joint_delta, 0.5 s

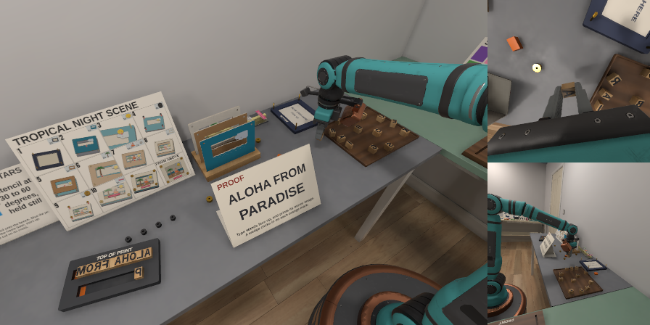R joints 14 0 108 0 71 141, 627 -145 86, 2 0 -100, 42 -91 1, 24. Base. Camera 253 432 632, 57 -37 -73, -59 -80 -6

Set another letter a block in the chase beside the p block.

R343506484511511426476 B500500500
